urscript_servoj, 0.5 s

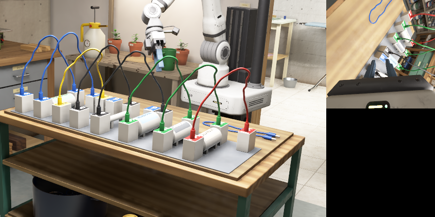R joints 3 11 119 47 45 -3, 540 87 1074, 26 50 -83, 47 68 56, 28. Torso joints 512. Base. Camera 1876 1263 1424, -73 -63 -28, -66 75 6
servoj([0.0591, 0.1933, 2.0770, 0.8193, 0.7803, -0.0508])
rq_move(189)
set_torso([0.512])
set_base([0.000, 0.000, 0.0000])

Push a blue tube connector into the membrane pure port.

servoj([-0.1080, 0.1985, 2.0848, 0.7689, 0.7604, -0.2454])
